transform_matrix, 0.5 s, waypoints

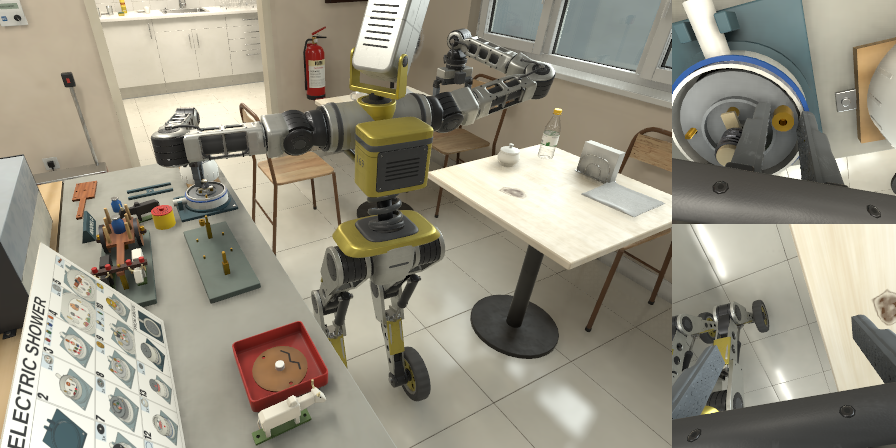R 288 -404 241, 0 0 -100, 0 -100 0, 110. L 353 472 67, -1 0 -100, 94 -34 -1, 25. Base. Camera -966 480 697, 79 -29 -54, -34 -94 -1
right matrix: 1.000 0.001 0.000 0.288 0.001 -1.000 0.000 -0.404 0.000 0.000 -1.000 0.241; gripper: 0.110
left matrix: 0.335 0.942 -0.006 0.353 0.942 -0.335 0.000 0.472 -0.002 -0.005 -1.000 0.067; gripper: 0.025
base: 0.000 0.000 0.000

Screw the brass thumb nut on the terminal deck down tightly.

left matrix: 0.569 0.822 -0.005 0.353 0.822 -0.569 0.002 0.473 -0.002 -0.005 -1.000 0.067; gripper: 0.000
